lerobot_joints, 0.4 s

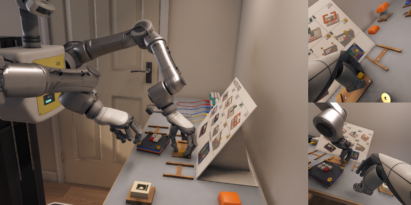R joints 82 77 -79 144 -141 67 -67, 496 -163 103, 23 33 -92, 97 -12 20, 30, tips 15 28 134, 26 74 135, 7 74 135, -11 44 71. L joints 109 26 -116 81 -101 35 -107, 670 -59 24, 0 0 -100, -95 32 0, 25, tips 15 -30 134, 26 -71 135, 6 -71 135, -11 -43 71. Torso joints 652. Base. Camera 708 -916 481, -16 94 -30, 98 18 2
{"right_j1.pos": 82.4, "right_j2.pos": 77.3, "right_j3.pos": -79.2, "right_j4.pos": 143.7, "right_j5.pos": -141.0, "right_j6.pos": 66.8, "right_j7.pos": -67.3, "right_grip.pos": 29, "right_thumb_x.pos": 14.8, "right_thumb_y.pos": 27.7, "right_thumb_z.pos": 134.5, "right_index_x.pos": 26.1, "right_index_y.pos": 73.8, "right_index_z.pos": 135.4, "right_middle_x.pos": 6.8, "right_middle_y.pos": 73.6, "right_middle_z.pos": 135.2, "right_ring_x.pos": -10.7, "right_ring_y.pos": 43.6, "right_ring_z.pos": 71.0, "left_j1.pos": 109.4, "left_j2.pos": 26.2, "left_j3.pos": -116.2, "left_j4.pos": 81.1, "left_j5.pos": -101.0, "left_j6.pos": 34.9, "left_j7.pos": -107.1, "left_grip.pos": 24, "left_thumb_x.pos": 15.2, "left_thumb_y.pos": -30.0, "left_thumb_z.pos": 134.2, "left_index_x.pos": 25.6, "left_index_y.pos": -71.1, "left_index_z.pos": 135.2, "left_middle_x.pos": 6.4, "left_middle_y.pos": -70.8, "left_middle_z.pos": 135.3, "left_ring_x.pos": -10.9, "left_ring_y.pos": -43.1, "left_ring_z.pos": 71.2, "t1.pos": 652.5, "forward.pos": 0.0, "left.pos": 0.0, "turn_left.pos": 0.0}

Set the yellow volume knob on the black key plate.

{"right_j1.pos": 82.4, "right_j2.pos": 77.2, "right_j3.pos": -79.2, "right_j4.pos": 143.7, "right_j5.pos": -141.0, "right_j6.pos": 66.8, "right_j7.pos": -67.3, "right_grip.pos": 28, "right_thumb_x.pos": 14.9, "right_thumb_y.pos": 27.6, "right_thumb_z.pos": 134.4, "right_index_x.pos": 26.0, "right_index_y.pos": 73.8, "right_index_z.pos": 135.4, "right_middle_x.pos": 6.9, "right_middle_y.pos": 73.7, "right_middle_z.pos": 135.2, "right_ring_x.pos": -10.6, "right_ring_y.pos": 43.6, "right_ring_z.pos": 71.1, "left_j1.pos": 109.3, "left_j2.pos": 26.2, "left_j3.pos": -116.2, "left_j4.pos": 81.1, "left_j5.pos": -101.3, "left_j6.pos": 34.9, "left_j7.pos": -106.8, "left_grip.pos": 19, "left_thumb_x.pos": 16.2, "left_thumb_y.pos": -34.0, "left_thumb_z.pos": 134.2, "left_index_x.pos": 25.6, "left_index_y.pos": -68.1, "left_index_z.pos": 135.2, "left_middle_x.pos": 6.4, "left_middle_y.pos": -67.8, "left_middle_z.pos": 135.3, "left_ring_x.pos": -10.9, "left_ring_y.pos": -43.1, "left_ring_z.pos": 71.3, "t1.pos": 652.5, "forward.pos": 0.0, "left.pos": 0.0, "turn_left.pos": 0.0}
